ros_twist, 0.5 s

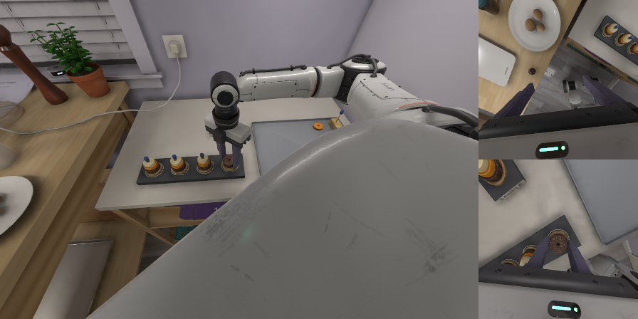R 408 -259 53, 0 0 -100, -98 -22 0, 46. L 428 241 317, 0 0 -100, 0 -100 0, 128. Base. Head -42 53. Camera 125 -50 516, 45 -40 -80, -67 -74 0

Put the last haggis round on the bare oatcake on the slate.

right_twist: {linear: {x: 0.000, y: -0.001, z: -0.010}, angular: {x: 0.00, y: 0.00, z: 0.00}}
right_gripper: {position: 0.057}
left_twist: {linear: {x: 0.000, y: 0.000, z: 0.000}, angular: {x: 0.00, y: 0.00, z: 0.00}}
left_gripper: {position: 0.128}
cmd_vel: {linear: {x: 0.000, y: 0.000}, angular: {z: 0.000}}
head: {pan: 0.00, tilt: 0.00}
